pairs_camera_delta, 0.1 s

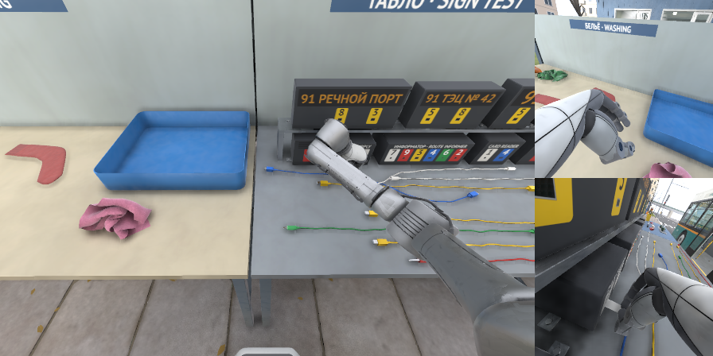R 311 -50 859, 1 47 88, 100 2 -2, 0, tips 19 43 122, 20 58 122, 7 48 68, -11 47 60. L -641 -1 458, 49 24 84, 64 55 -53, 28, tips 15 -29 134, 25 -72 136, 6 -72 135, -11 -73 131. Base. Head 0 46. Camera 1435, 0 -70 -72

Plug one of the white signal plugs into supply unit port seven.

R: position x=+0 y=-1 z=+0 rotation rx=+0.4 ry=-0.2 rz=+0.0 thumb thumb_x=+0 thumb_y=+4 thumb_z=-3 index index_x=+1 index_y=-3 index_z=-3 middle middle_x=+0 middle_y=-1 middle_z=+8 ring ring_x=+0 ring_y=-1 ring_z=+6 | L: position x=+0 y=-2 z=+4 rotation rx=-0.2 ry=+0.0 rz=+0.0 grip=+1 thumb thumb_x=+0 thumb_y=+1 thumb_z=+0 index index_x=+0 index_y=+0 index_z=+0 middle middle_x=+0 middle_y=+0 middle_z=+0 | base forward=+0 left=+0 turn_left=+0.1
